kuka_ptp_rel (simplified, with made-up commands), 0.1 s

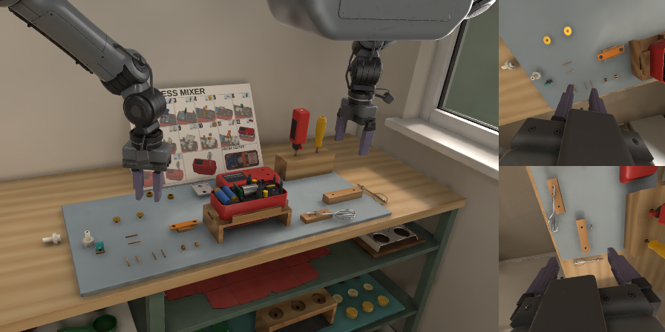R joints 64 59 -110 126 -61 -35 57, 254 -257 201, 0 0 -100, 100 5 0, 94. L joints 61 66 -118 119 -43 -34 102, 234 319 148, 0 0 -100, -47 -88 0, 31. Torso joints 779. Base. Camera -599 491 642, 80 -41 -44, -42 -91 7

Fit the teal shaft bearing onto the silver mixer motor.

L: PTP_REL {A1 -1.44, A2 1.36, A3 0.35, A4 -3.10, A5 2.58, A6 2.79, A7 0.29}
